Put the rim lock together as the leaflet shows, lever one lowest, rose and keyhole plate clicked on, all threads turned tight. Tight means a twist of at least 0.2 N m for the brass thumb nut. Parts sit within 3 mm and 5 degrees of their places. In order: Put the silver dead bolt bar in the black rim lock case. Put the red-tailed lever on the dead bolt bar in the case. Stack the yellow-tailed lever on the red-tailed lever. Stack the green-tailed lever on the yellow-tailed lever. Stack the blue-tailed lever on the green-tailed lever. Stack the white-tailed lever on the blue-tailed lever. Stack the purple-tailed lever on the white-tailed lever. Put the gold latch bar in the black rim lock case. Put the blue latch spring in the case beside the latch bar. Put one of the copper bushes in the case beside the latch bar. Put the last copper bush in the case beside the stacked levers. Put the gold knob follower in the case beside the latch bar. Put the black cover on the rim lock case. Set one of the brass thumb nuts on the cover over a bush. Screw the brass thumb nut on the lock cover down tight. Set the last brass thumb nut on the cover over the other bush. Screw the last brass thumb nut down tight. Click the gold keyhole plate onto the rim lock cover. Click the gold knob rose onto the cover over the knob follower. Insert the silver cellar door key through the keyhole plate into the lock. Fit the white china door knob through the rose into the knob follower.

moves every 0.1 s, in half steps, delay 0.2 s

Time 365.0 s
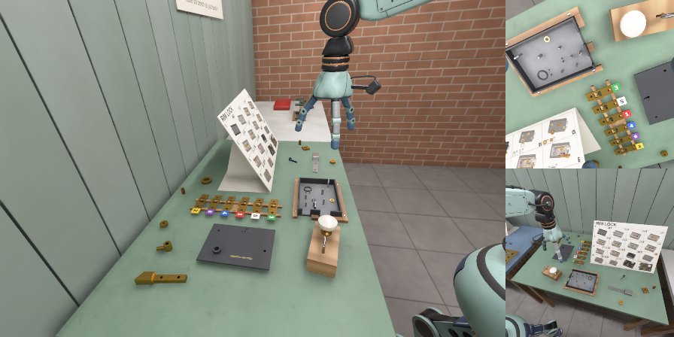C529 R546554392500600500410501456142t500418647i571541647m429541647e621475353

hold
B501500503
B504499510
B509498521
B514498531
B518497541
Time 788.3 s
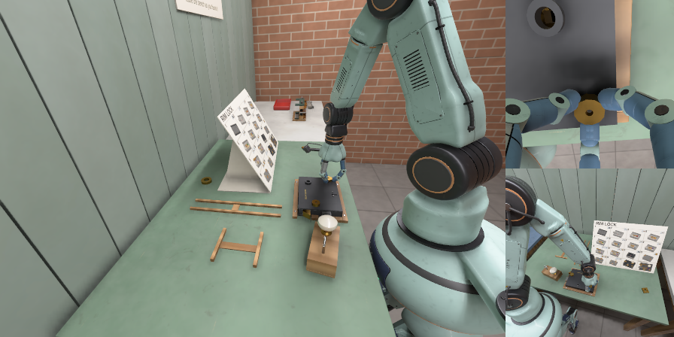C529 R566618435500600501584500554020t500482646i516508646m484509646e575480391

R500498498498610500500
R500500498500610500500
R500498498500610500500
R500498498500610500500
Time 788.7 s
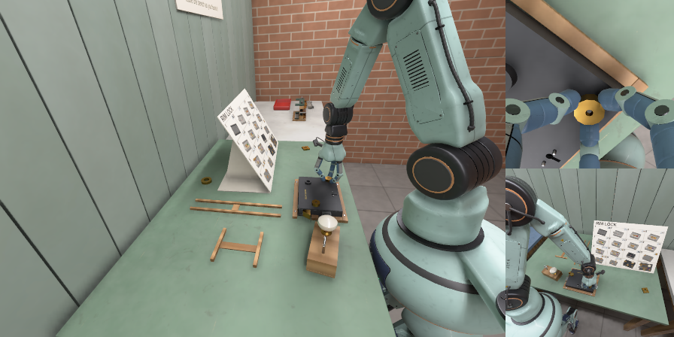C529 R566618435500600500597500475020t500482646i515508646m484509646e575480391

R500500498500610500500
R500498498500584500500t500507497i489496495m510494495
R500498498498542500500t500499500i500500501m501500500
Rt500498500i502501500m498501500
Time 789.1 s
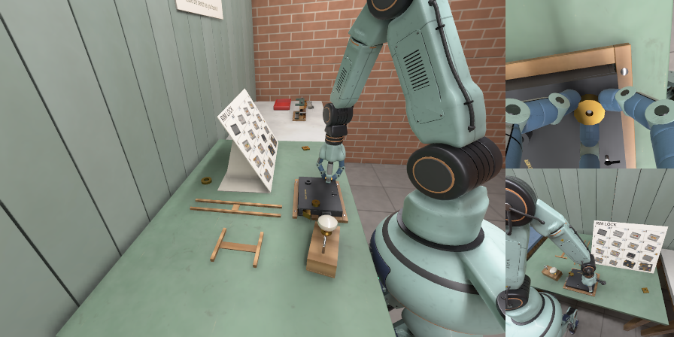C529 R566618435500600501556501417020t500482646i515508646m484509646e575480391

R498500500t500497500i503502500m496502500
Rt500497499
R500500500t500498500m498501500
Rt500499500
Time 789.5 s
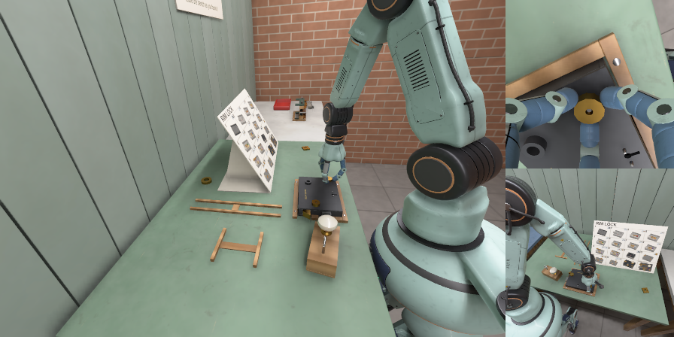C529 R566618434500600500540500408026t500479646i519509647m481511646e575480391

Rt500499500i502502499
R500500500500476500500t500499500m499501500
R500500500502432500500i502502500
R500500500502400500500
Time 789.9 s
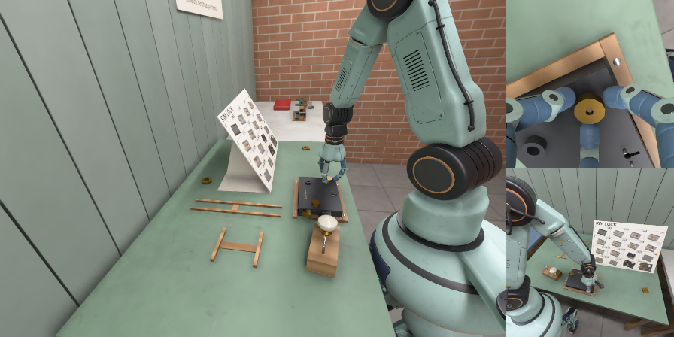C529 R566618434500600500542500409030t500477646i520511646m480511646e575480391

R500500500500392500500t500499500
R500500500500390500500
R500500500500390500500
R500500500500392500500
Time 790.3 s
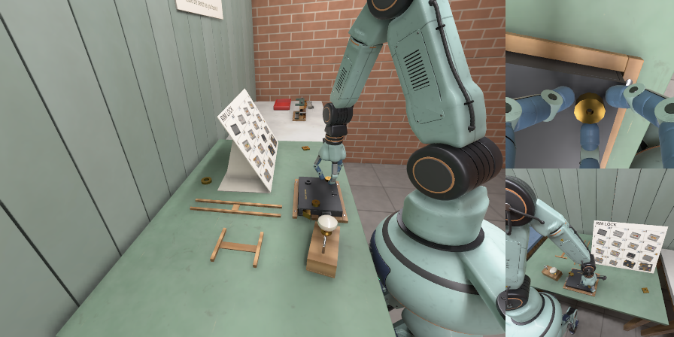C529 R566618434500600500595500470033t500476646i521512646m479512646e575480391

R500500500500392500500
R500500500500392500500
R500500500500388500500
R500500500500390500500
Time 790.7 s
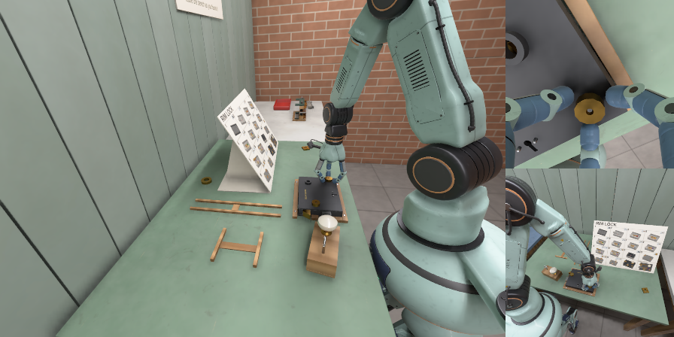C529 R566618434500600500588500548033t500476646i521512646m479512646e575480391

R500500500500390500500
R500500500500392500500
R500500500500392500500
R500500500500392500500
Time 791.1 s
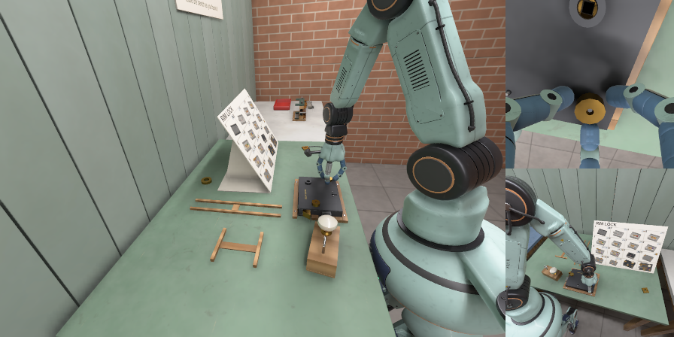C529 R566618434500600500523500597033t500476646i521512646m479512646e575480391

R500500500500390500500
R500500500500390500500
R500500500500392500500
R500500500500390500500
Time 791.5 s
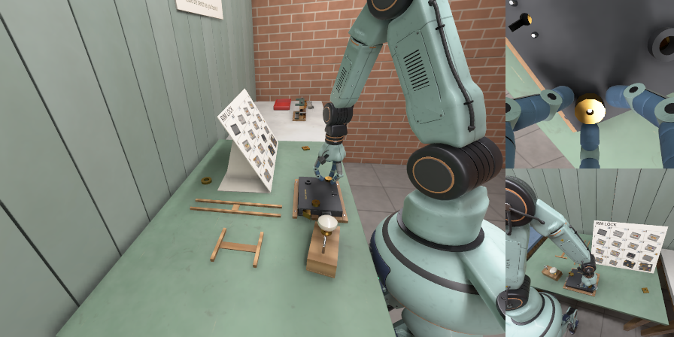C529 R566618434500600500454500589033t500476646i521512646m479512646e575480391

R500500500500390500500
R500500500500390500500
R500500500500390500500
R500500500500390500500
